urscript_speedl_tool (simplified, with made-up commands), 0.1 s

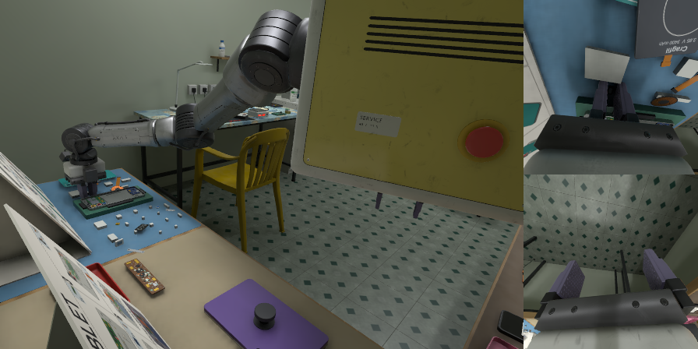R 434 402 844, 0 100 0, 92 0 -40, 94. L -478 448 864, 0 100 0, 69 0 73, 14. Base. Camera 1310, 3 37 93, 100 -9 0

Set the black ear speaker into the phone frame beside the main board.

right: speedl(in_tool([0.000, 0.000, 0.000, 0.00, 0.00, 0.00]), a=5)
right: rq_move(0)
left: speedl(in_tool([0.000, 0.000, 0.000, 0.00, 0.00, 0.00]), a=5)
left: rq_move(236)
set_base([0.000, 0.000, 0.00])
